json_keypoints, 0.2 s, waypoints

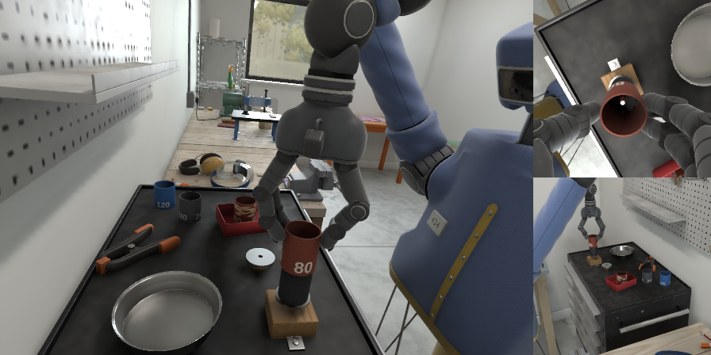R 560 173 169, 0 0 -100, 89 -45 0, 44, tips 0 -34 176, 15 33 178, -15 33 178. Camera 685 534 385, -16 -92 -36, -99 13 10
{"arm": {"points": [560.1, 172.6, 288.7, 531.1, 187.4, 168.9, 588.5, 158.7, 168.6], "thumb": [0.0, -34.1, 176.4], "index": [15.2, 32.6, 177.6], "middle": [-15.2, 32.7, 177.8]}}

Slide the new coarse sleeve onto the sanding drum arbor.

{"arm": {"points": [560.4, 173.3, 288.9, 530.6, 188.6, 169.0, 589.4, 159.2, 168.7], "thumb": [0.0, -36.1, 176.4], "index": [15.2, 34.6, 177.6], "middle": [-15.2, 34.7, 177.8]}}
